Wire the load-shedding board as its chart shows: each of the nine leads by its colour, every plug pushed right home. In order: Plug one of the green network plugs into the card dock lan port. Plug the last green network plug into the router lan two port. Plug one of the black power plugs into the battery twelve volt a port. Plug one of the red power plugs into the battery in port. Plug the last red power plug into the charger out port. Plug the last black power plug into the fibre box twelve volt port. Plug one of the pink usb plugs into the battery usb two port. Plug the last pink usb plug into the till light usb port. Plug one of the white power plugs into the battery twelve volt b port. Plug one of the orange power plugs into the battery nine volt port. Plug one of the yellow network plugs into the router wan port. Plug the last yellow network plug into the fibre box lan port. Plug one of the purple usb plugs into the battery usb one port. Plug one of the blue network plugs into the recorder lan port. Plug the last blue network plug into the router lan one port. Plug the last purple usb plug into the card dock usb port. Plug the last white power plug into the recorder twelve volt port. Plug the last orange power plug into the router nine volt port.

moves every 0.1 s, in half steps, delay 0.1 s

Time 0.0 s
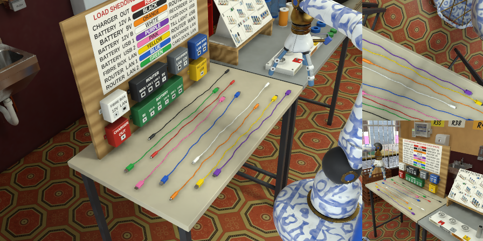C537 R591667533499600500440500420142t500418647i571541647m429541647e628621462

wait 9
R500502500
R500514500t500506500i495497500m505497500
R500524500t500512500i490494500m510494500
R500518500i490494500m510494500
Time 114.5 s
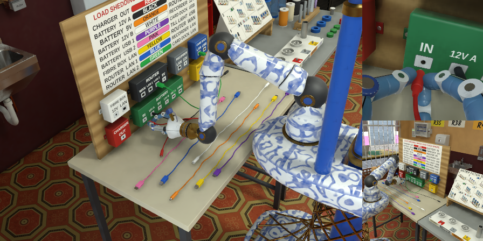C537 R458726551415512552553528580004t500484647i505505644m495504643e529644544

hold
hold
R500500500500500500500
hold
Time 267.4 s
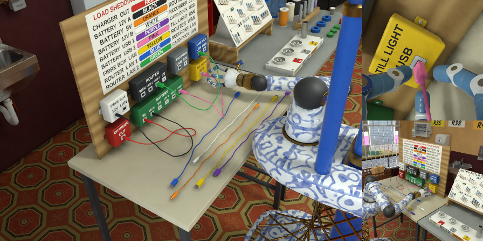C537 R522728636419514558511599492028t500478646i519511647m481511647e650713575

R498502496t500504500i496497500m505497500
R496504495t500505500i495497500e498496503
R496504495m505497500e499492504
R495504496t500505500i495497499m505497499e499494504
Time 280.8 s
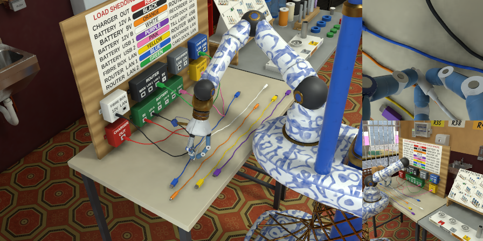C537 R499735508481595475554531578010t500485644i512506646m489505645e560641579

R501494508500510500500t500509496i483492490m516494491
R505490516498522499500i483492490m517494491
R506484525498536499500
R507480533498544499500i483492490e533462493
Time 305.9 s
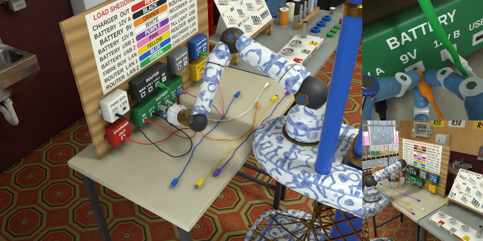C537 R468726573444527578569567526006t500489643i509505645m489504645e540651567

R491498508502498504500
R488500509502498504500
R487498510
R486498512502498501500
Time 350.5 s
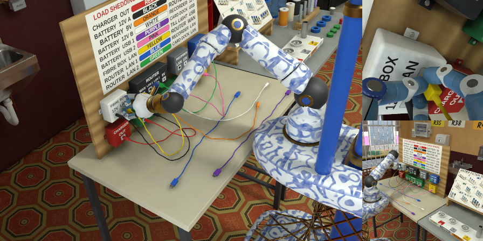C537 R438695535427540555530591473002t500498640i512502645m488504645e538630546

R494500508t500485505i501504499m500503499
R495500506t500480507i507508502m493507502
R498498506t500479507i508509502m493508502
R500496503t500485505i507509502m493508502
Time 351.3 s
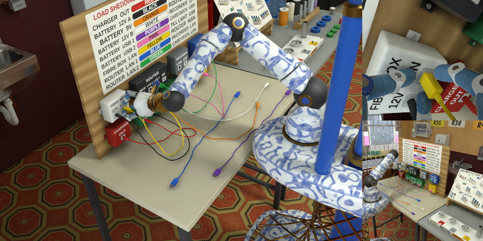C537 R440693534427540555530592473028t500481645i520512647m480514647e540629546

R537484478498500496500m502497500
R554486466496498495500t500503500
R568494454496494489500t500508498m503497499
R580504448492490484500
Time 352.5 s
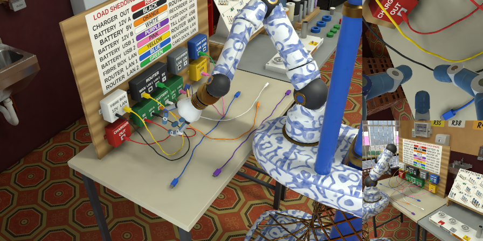C537 R481700508435574516572567484029t500478646i519511647m481511646e566611552

R562532475498450473500e521524551
R557530478499450474500
R555528481501450476500
R556528483503448477500
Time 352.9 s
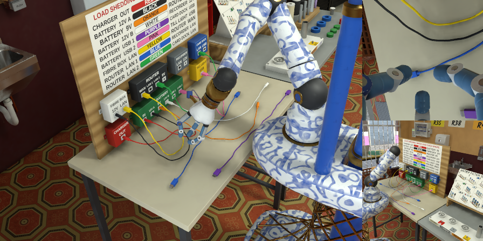C537 R495708501449586495585551513029t500478646i519511647m481511646e571615562

R558530484506448479500
R557532485509450479500
R552532485510452480500
R548532484511454483500e467538517
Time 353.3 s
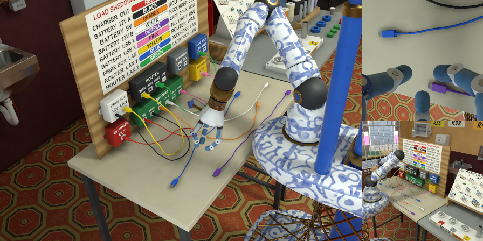C537 R508715498468593483581536547029t500478646i519511647m481511646e569623571

R539532485511462486500
R532532484510468487500
R524528485507474490500
R519526489508478493500
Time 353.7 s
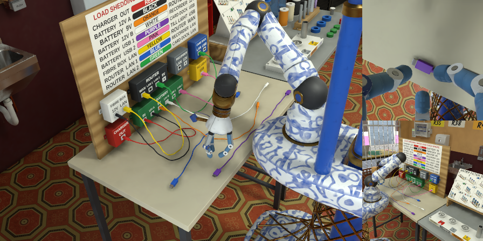C537 R518722494484597484566523571029t500478646i519511647m481511646e561630572

R514520491506484495500
R508512493505490496500
R504506498
hold
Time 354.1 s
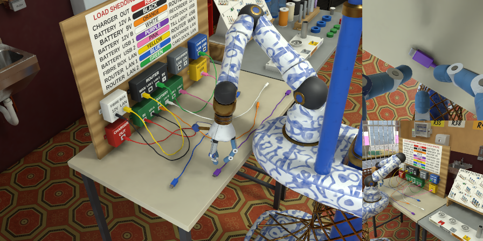C537 R521727492490599487557517580029t500478646i519511647m481511646e556631569

hold
Rt500502500i498499500m502499500
R500502500t500505498i494496497m507497497
R500506500t500501500i499499500m501500500
R498510499t500506498i493496497m507496497
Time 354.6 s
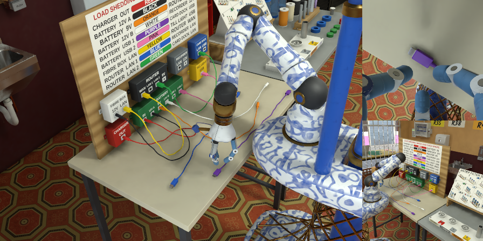C537 R521727492490599487557516581025t500480646i518510646m482510646e556631569

R497510500498500499500t500498501i502501501m498501501
R499510502i502501501m498501501
R499510502
R499510502
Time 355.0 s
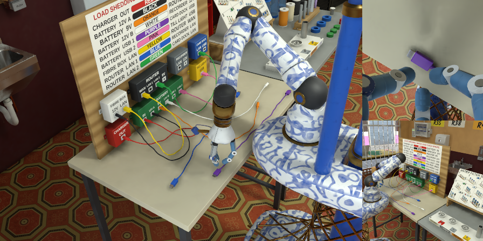C537 R521730492491599487557516580021t500481646i516509645m484509645e554633569

R497510500
R499510502
R500510500500502500500
R500510500
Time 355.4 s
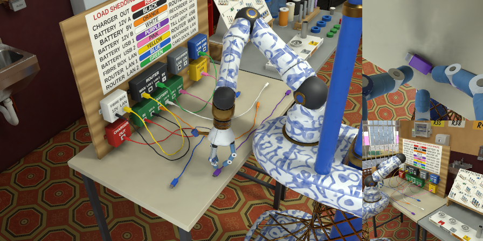C537 R520732493490599486557517580025t500479646i518510646m483510646e553634569

R497510500
R497510500e494512505
R499510502
R499508502
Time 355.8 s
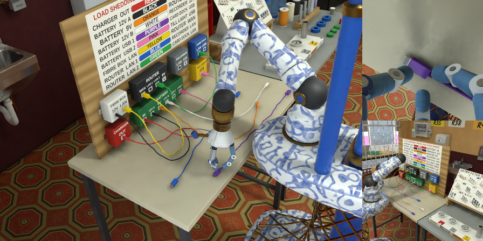C537 R520734493490599486558517580025t500479646i518510646m483510646e552635569

R500508500
R500508500
R500508500
R501506498
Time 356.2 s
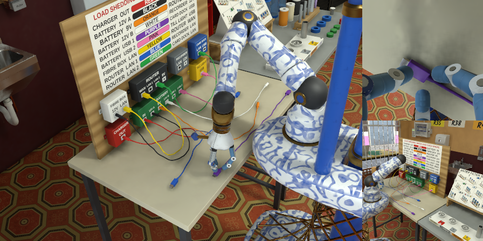C537 R520736493490599487558516580025t500479646i518510646m483510646e551636569

R501506498
R501506498
R503504500
R503504500
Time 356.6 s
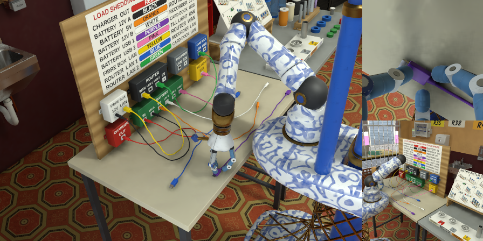C537 R520738493490599487558517580025t500479646i518510646m483510646e550637568

R500504500
R500500500
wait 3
Rt500500501
hold
hold
R498500499
R497498498
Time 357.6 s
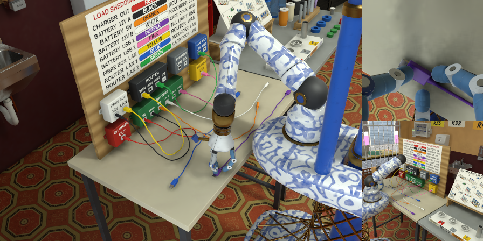C537 R520738493490599486558517580024t500480647i518510646m483510646e550637568

R495500496
R495502496
R497504498
R498506499t500500499
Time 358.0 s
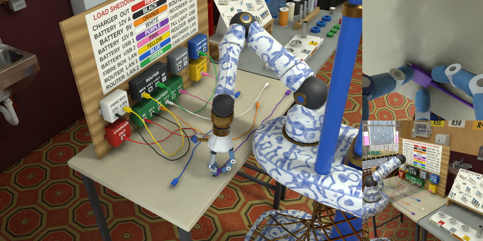C537 R519738492490599487558517580025t500480647i518510646m483510646e549637568

R500506500
R500506497t500499500
R500506497
R498506499t500498501
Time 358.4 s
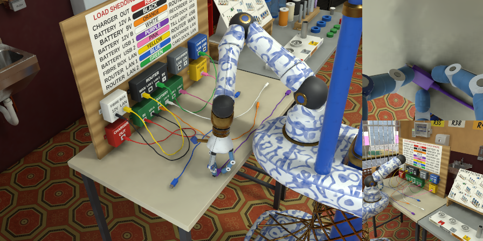C537 R519739491490599486558517580024t500481645i518510646m483510646e548637567

R498506499
Rt500497502
R498506499t500496502
hold
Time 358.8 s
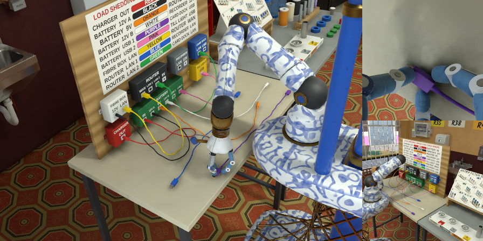C537 R519739491490599486558517580024t500481645i518510646m483510646e548638567

Rt500496502
hold
Rt500497502i501500501
Rt500497502
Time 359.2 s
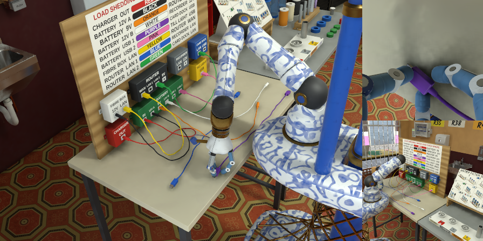C537 R519739491490599486558517580024t500480646i517510646m483510646e548638567

hold
Rt500498500i496498500m503498500
R500506497t500499500
R500506497498500499500i496497500m504498500
R500504497496500502500i501500500m499500500
R500504500491500506500t500503499i495497497m505497497
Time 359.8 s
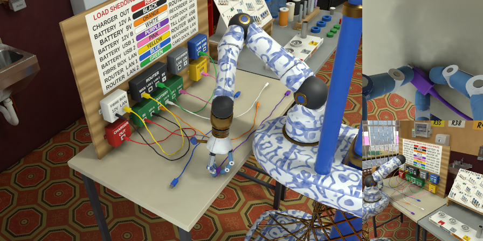C537 R518739491490598485558518580021t500480646i515509646m484509647e548638567

R500504500484500511500t500504499i494496497m506496497
R500502503480500513500
R502498504480500513500t500504499i494497498m507497498
R502494501487500510500t500504498i493498497m508498497
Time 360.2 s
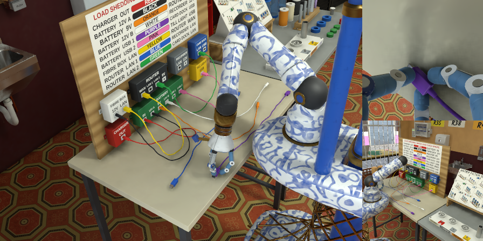C537 R518739491482595474556531577017t500482645i514507645m485507646e552639572

R502488501494500505500i491497496m509497496
R500482500t500503498i489497495m510497495
R500476500t500503499i488496494m512496494
R500480500t500503499i487496494m513496494
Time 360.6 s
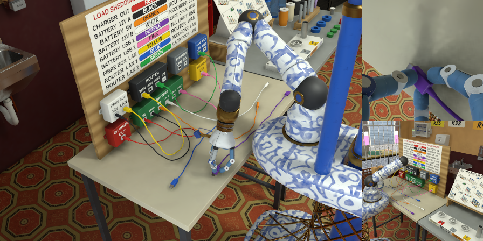C537 R519736491479593470555536575015t500485644i514506645m486506645e557639576

Ri486496493
Rm514497494
Ri486497493
Rm514497493
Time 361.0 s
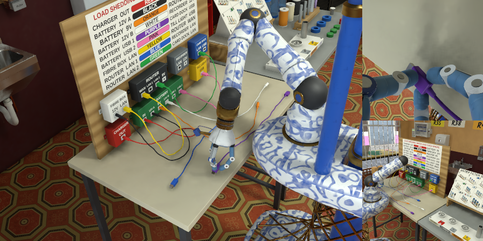C537 R518735491479593470554536576014t500486644i514506645m486506645e559637576

R496490505500506500500t500506497i481495490m519495490
R490478513501514498500t500507497i480495489m520494489e518488503
R484460528503526500500i479494488m521494488e535476504
R474440543503540500500i478494487m522494487e552460502
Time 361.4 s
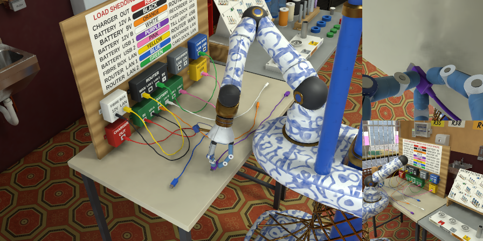C537 R517731493477593472560536571012t500488643i513506645m486506645e561636576

R472430559501550498500t500505497i477493486m524493486
R474432571500554500500t500506497i476493485m525493485
R478438581499556502500i475493484m526493484
R483446588499556502500t500506497i474492483m526492483
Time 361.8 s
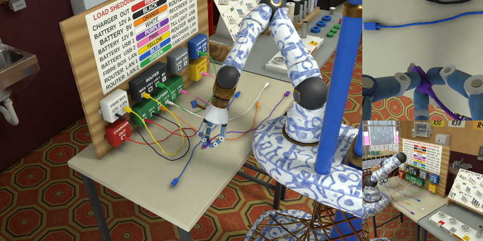C537 R511716507468593483583536544011t500489642i513506645m486506645e575626576

R490454596499556504500i473492483m527492483
R493462601500556507500e580478494
R498470604500556510500m527493483e574480489
R500476608501556511500t500505498i473493483e569478482
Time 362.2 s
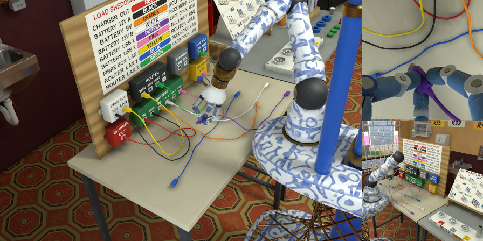C537 R509707529460592497592540505011t500489642i513506645m486506645e593621576

R499486610505552514500e558478477
R496494610505548516500t500504498e544480476
R490506611507546518500e524482478
R484516609508544519500m528494482e501488486
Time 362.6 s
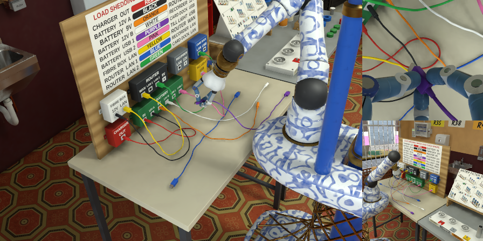C537 R508704553453587515582550472011t500489643i513506645m486506645e606617572

R475528605511538521500t500503498i472494483e480502503
R467540596513530523500t500503499e464526530
R458550584515522524500i473495484m527495484e456554557
R455556569515516524500e452580572
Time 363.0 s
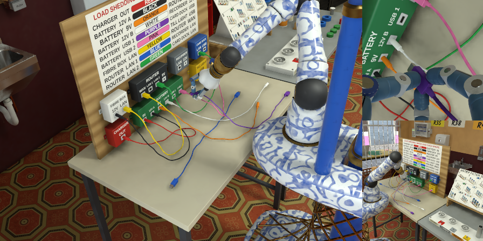C537 R502711576446577535563564457011t500489643i513506645m487506645e603619574

R459554547514510521500t500502499m527495483e457584566
R464548530514506518500e463580552
R471540518512502514500e468570538
R475534513510502513500e473564532
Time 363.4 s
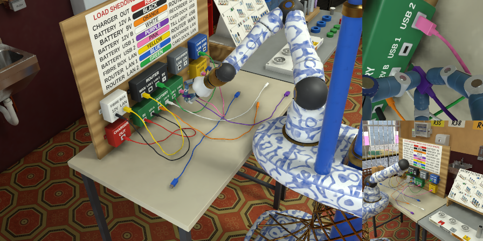C537 R494721587439565545551576459011t500489643i513506645m487506645e595635587

R480526510508500509500t500501500m528495483
R486518505505500506500t500511494i476488485m523488485
R493510502
R497504500502500501500
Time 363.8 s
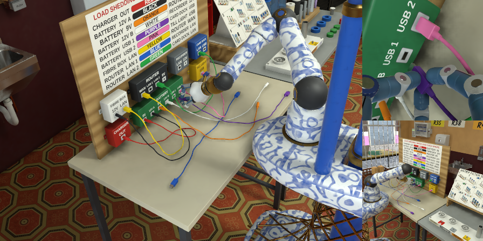C537 R490726589435559548546581463010t500489642i513505645m486505645e591645592

Rt500511494m524489485
hold
hold
R498502503
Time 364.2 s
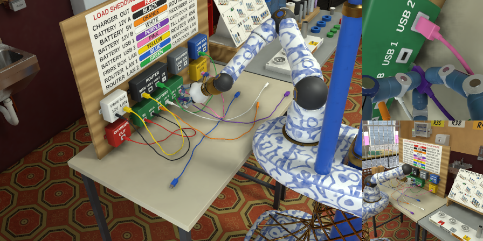C537 R489726589435558549545581463010t500489643i513504645m486504645e590646593

R491502508502498501500
R484502511
R483502512
R487500510
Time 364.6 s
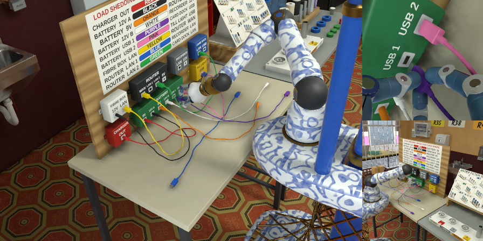C537 R487727591434558548545582464010t500490643i513504645m486504645e589647593

R490500507
R491500506
R492500507
R494500505
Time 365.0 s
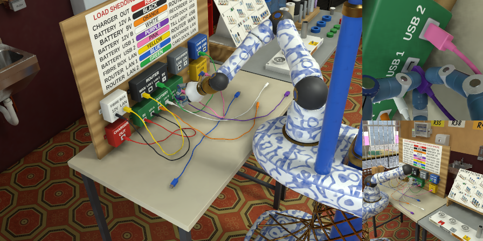C537 R485727592434558548545582464010t500490642i513505645m486504645e588648593

hold
hold
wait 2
R494500505
R492502507502500504500
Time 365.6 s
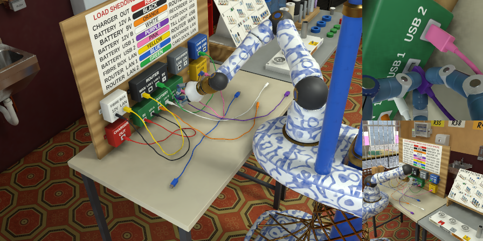C537 R484726593434558548545582464010t500490642i513505645m486505645e588648593

R492502507504500505500
R494502505505500506500
R494502505507500510500
R494502508510500513500
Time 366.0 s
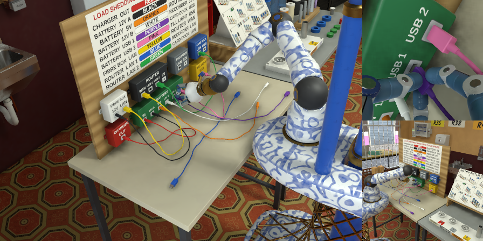C537 R484727593432553550542585467009t500491642i513505645m486505645e588650594

R494502508510500513500
R491500508509500514500
R490500510509500512500m525489484
R491502508505500506500t500506497i476490485
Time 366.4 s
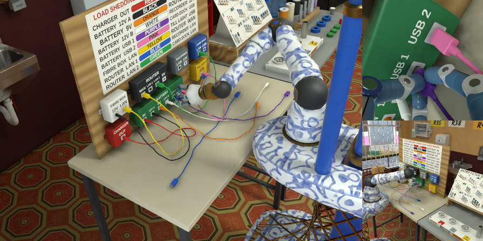C537 R483727593427544553534590473006t500495640i513504645m486504645e588656596

R488500509
hold
hold
hold
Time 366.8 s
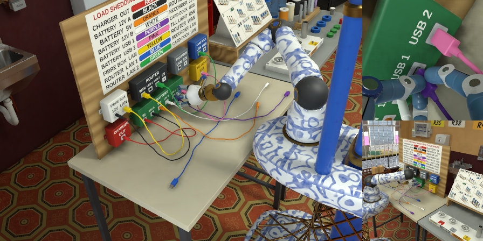C537 R483727594427542553533591474006t500495640i513504645m486504645e588658596

R491498508m524489485
R490496510
R490496510
R489496511
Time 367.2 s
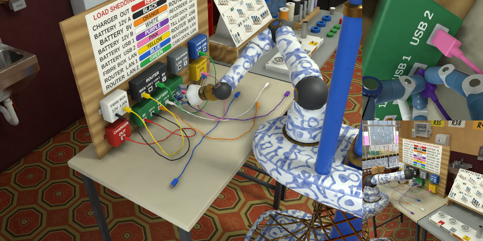C537 R483726594427542553533591474006t500495640i513504645m486504645e588658596

R486498512t500504498m524490486
R486498512
R486500512i476490486
hold
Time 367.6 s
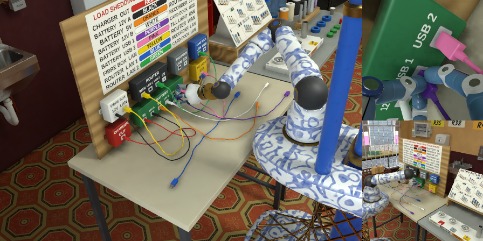C537 R482726595427542553533591474005t500496639i513503645m486504645e588657596

hold
hold
Rt500508496i471488480m529487480
R491498508t500509495i470487479m530487479
R488498509i470487478
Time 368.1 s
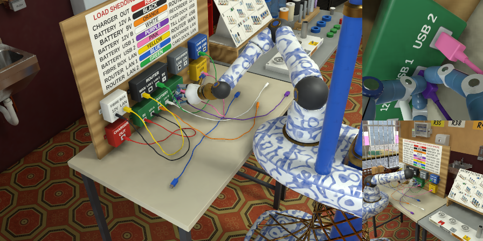C537 R482726595426542553533591474005t500496639i513503645m487504645e588657596

R487500510i469487478
hold
hold
R499502502500500500500
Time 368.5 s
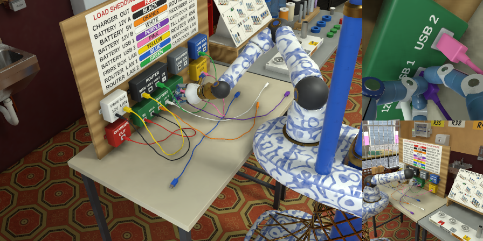C537 R482725595426542553533591474003t500498639i513503645m487504645e588657596

hold
hold
Rm531487479
R500500500
hold
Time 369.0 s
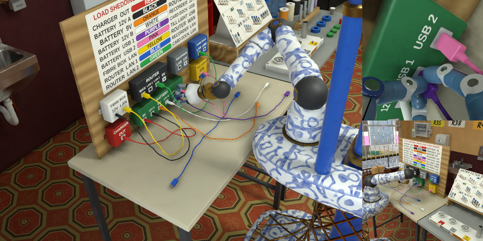C537 R482726595427542553533591474004t500497639i513502645m486503645e588657596

R499500502
Rt500510494i469488477m531487477
R500500500
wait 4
R498500503t500508495i472488480m529488480
R491498508t500499501i483494490m517494490
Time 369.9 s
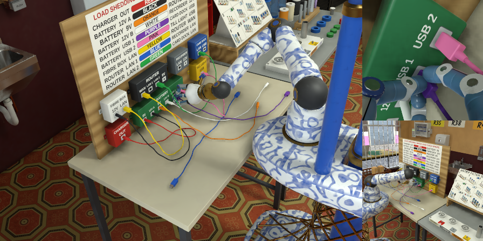C537 R482726594426542553533591474004t500497640i513501645m487502645e588657596

R487498510t500487506i500504499m501503499
Rt500481507i507508501m494507501
Rt500481506i507509501m493508501
Rt500485505i507509502m494509502
